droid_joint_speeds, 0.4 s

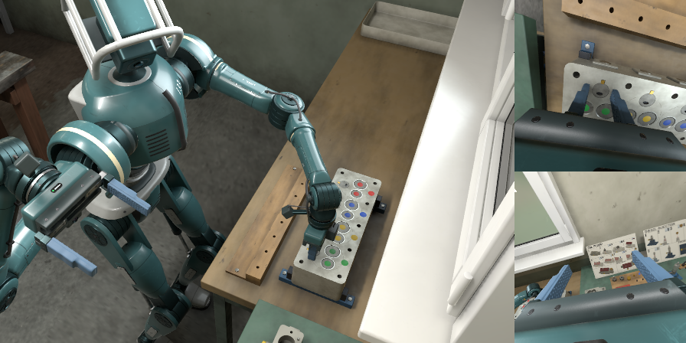R joints 15 80 58 121 -98 92 25, 344 -451 588, 96 -5 -27, -6 -100 -2, 110. L joints 79 1 -87 55 -100 86 -126, 548 -13 117, 0 0 -100, 0 100 0, 39. Torso joints 429. Base. Camera 688 -745 1142, -28 64 -71, 91 42 2

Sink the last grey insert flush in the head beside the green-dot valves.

[0.00, 0.00, 0.00, 0.00, 0.00, 0.00, 0.00, 0.00, 0.04, 0.04, 0.01, 0.08, 0.00, 0.02, 0.04, 0.50, 0.000, 0.000, 0.000, 0.000]
